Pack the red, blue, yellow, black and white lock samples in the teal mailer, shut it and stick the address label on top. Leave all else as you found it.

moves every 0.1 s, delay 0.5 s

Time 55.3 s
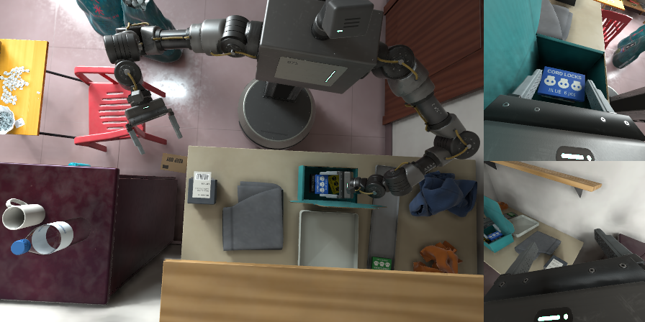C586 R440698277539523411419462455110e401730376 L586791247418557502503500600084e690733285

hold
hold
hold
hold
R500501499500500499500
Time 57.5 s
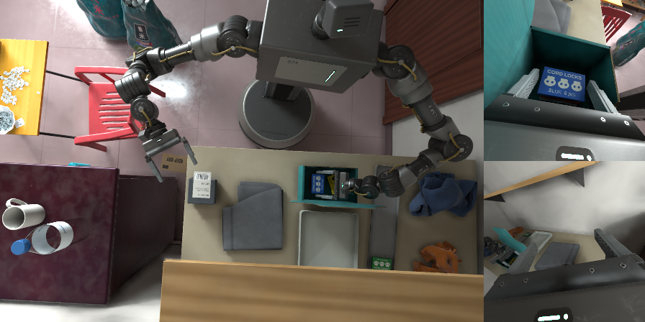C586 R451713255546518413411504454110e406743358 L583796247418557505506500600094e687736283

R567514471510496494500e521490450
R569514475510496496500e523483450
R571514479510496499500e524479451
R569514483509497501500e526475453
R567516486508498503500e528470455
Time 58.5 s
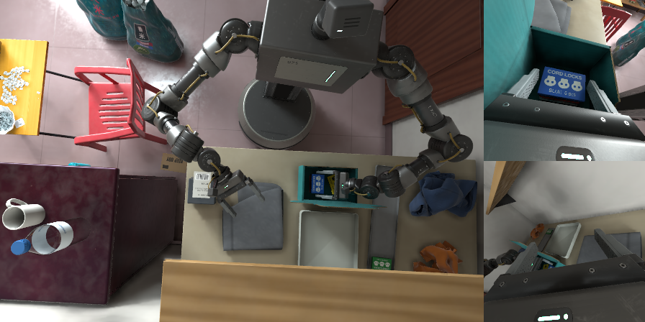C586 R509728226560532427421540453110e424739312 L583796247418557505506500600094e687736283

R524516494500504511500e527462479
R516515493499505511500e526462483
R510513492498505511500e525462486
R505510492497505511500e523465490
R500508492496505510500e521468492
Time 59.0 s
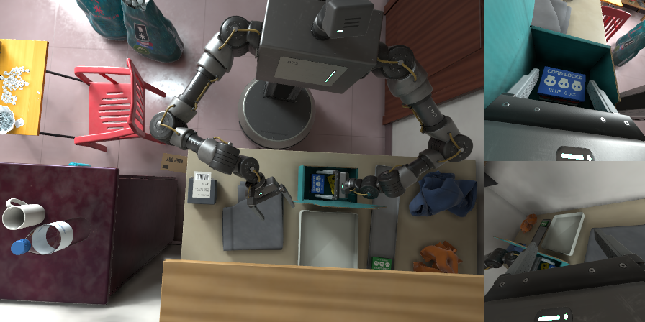C586 R534737223553546429416533458110e438722294 L583796247418557505506500600094e687736283

R497505492496505509500e518473495
R495503492496505508500e518473496
R494502492496504507500e514478498
R494500493497503505500e512483498
R494500494498503504500e509487499
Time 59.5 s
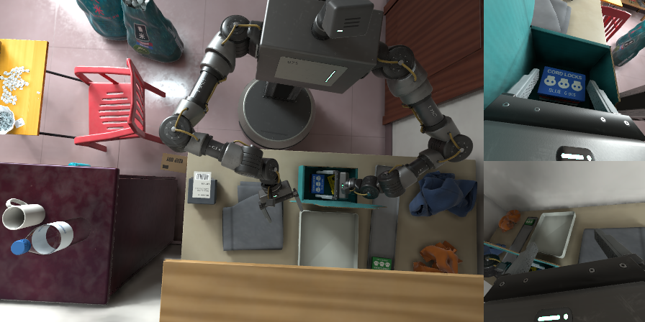C586 R540743219540552424409517463110e450704286 L583797247418557505506500600094e687736283

R496500496498502503500e507489500
R498499498e504493500
R499500500
hold
hold
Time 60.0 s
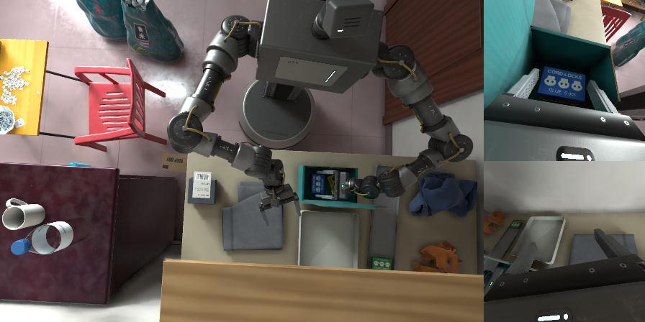C586 R537745215527551418405503470110e458692285 L583796247418557505506500600094e687736283

R498513505500500500460 L507486500500497500475
R497527510500500500460 L516472500499494501500
R495542516500500500461 L528461498499488501500
R494545518 L536460497499483501500
R495543517 L545466495499480501500
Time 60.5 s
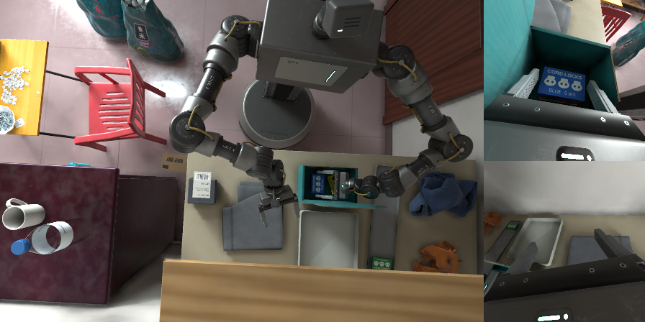C586 R537745214525550417404500471110e460689285 L583796247418557505506500600094e687736283

R496534513e494523500 L551476494499480502500
R498519508 L556484494500480502500
L559488494500480502500
R500501501 L561489493499480501500
L561490493499481501500
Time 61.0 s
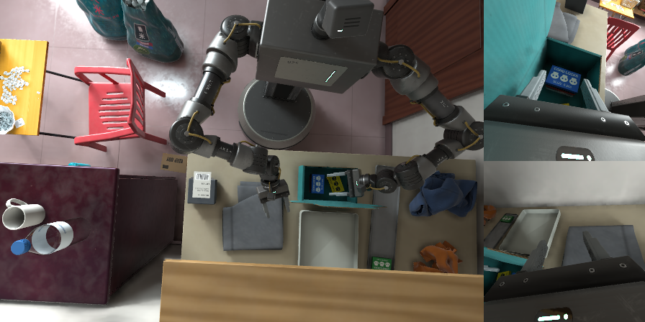C586 R535761220525550417404500471069e457699284 L595782246418557489488501599069e697730292

L559490493499481501500
L559490492499480502500
L555490485499480502500
L549491477499480501500
L538493464499479501500
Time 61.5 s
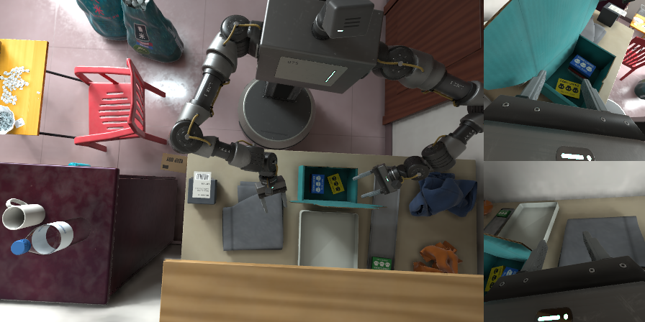C586 R534768223525550417404500471069e455705284 L623775243425555462456502590069e711720315

L528494453499479501500
L518495447499479501500
L511495450499480501500
L500495467499483501500
L491496485499486501500
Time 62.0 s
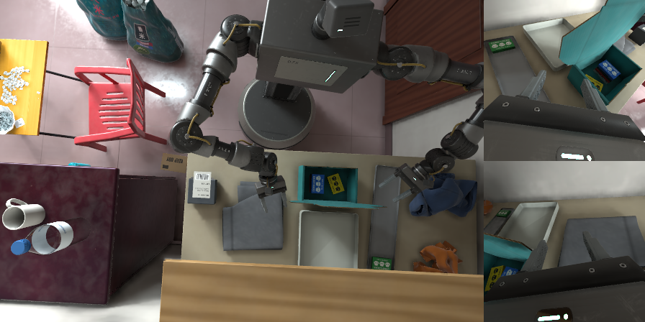C586 R534768223525550417404500471069e455705284 L649770236440552439429501570069e716711332

L489497498500491500500
L494498501500496500500
hold
hold
hold
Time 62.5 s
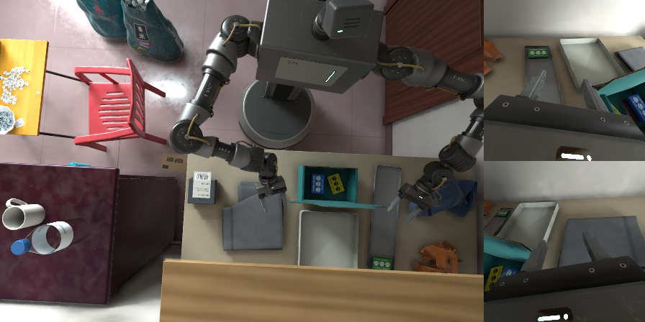C586 R534768222525550417404500471069e455705284 L656768216460550423412500547069e714716322

hold
hold
L499500500
hold
hold
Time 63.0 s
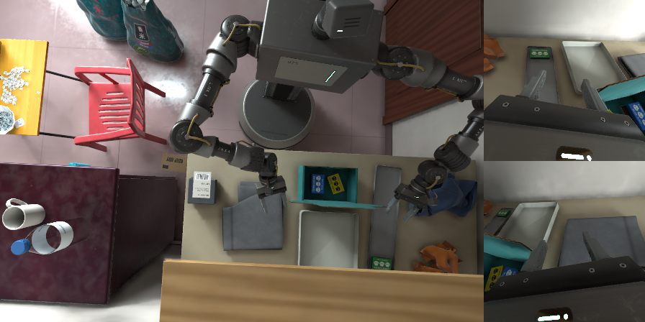C586 R534768222525550417404500471069e455705284 L653767216466550420408500539069e713717321

hold
R507499508 L493500509
R514499517 L487500519
R517500525 L487500527
R514500529 L491499530
R515501530 L489499531
R519500528 L483500530
R524500523500498500500 L479500527500503501500
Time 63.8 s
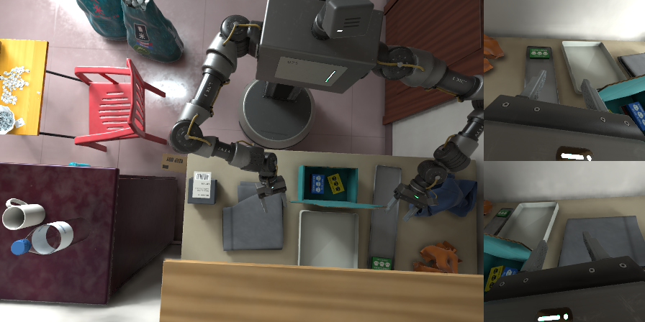C586 R534768223525550417404500471069e456705284 L652767216466550421408500540069e713717321

R526501519501496501500 L478500523500505501500
R524502512501491501500e503505499 L479500515500510500500
R518502506501486501500e471515508 L481500506500515500500
R511501498500482500500e449523516 L484499499500518500500
R508499495500480499500 L487499496500520500500
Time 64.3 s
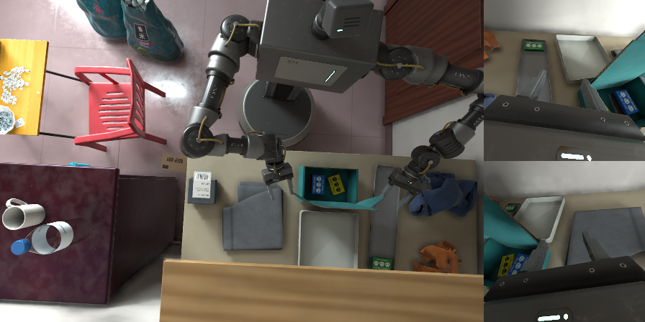C586 R541768236525550417404500471068e466705280 L647767230466550420408500539068e715714327

R508498494500479499500 L490499496500520500500
R509498494499478499500 L492500496500520500500
R510498495499478499500 L492500496500520500500
R508499494499479499500 L491500496500521500500
R508499495500479500500e492504503 L491500496500521500500e494505481
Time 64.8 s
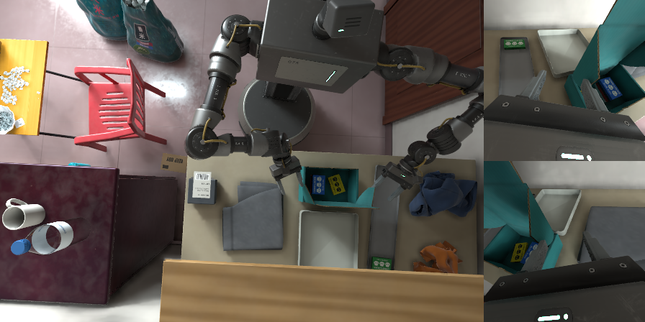C586 R551768242538551423410500456069e464708280 L638768236452550428417500555068e715713328

R508499495500480500500e495497502 L491500496500520500500
R509499496500480500500e500496500 L491500496500520500500
R509500496500480499500e504497498 L491501497501520500500
R509500496500480499500 L490500498500520500500
R509500497500480500500 L489500498500520500500
